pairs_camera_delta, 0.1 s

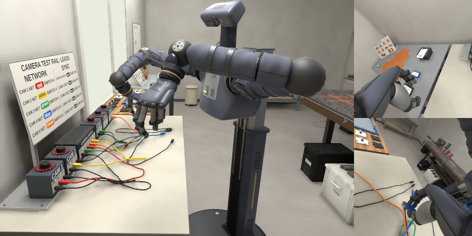R -217 -23 1355, -5 93 36, 78 -18 59, 10, tips 15 36 124, 24 60 125, 6 61 125, -10 42 56, -22 41 51. L -74 29 695, -8 94 34, 56 -24 79, 33, tips 15 -22 124, 23 -71 125, 6 -71 125, -10 -40 66, -22 -39 59. Base. Camera 544, 1 -95 -31

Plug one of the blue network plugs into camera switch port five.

R: position x=-23 y=+10 z=-28 rotation rx=+0.4 ry=-13.4 rz=-4.0 grip=-10 thumb thumb_x=+1 thumb_y=+16 thumb_z=-5 index index_x=-1 index_y=-7 index_z=-2 middle middle_x=+0 middle_y=-7 middle_z=-3 ring ring_x=+0 ring_y=+0 ring_z=+0 little little_x=+0 little_y=+1 little_z=+0 | L: position x=+0 y=+0 z=+0 rotation rx=+0.1 ry=+0.0 rz=+0.0 thumb thumb_x=+0 thumb_y=+0 thumb_z=+1 index index_x=+0 index_y=+1 index_z=+0 middle middle_x=+0 middle_y=+0 middle_z=+0 ring ring_x=+0 ring_y=+0 ring_z=+0 little little_x=+0 little_y=+0 little_z=-1 | base forward=+0 left=+0 turn_left=+0.0
